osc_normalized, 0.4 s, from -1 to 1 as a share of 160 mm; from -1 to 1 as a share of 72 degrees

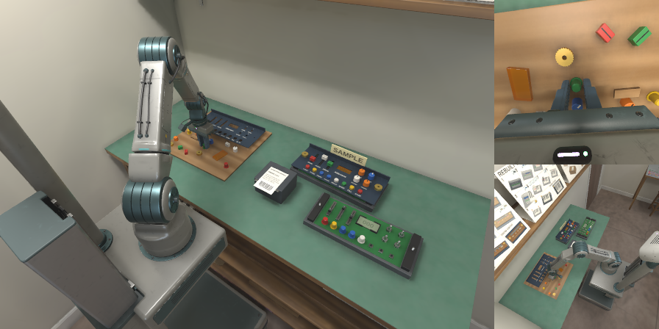R 501 282 26, -1 0 -100, 1 100 0, 23. Base. Camera -137 -483 820, 56 46 -69, 59 -81 -6

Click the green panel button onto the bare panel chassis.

[-0.001, -0.001, -0.009, 0.000, 0.000, 0.000, 1.00, 0.000, 0.000, 0.000]
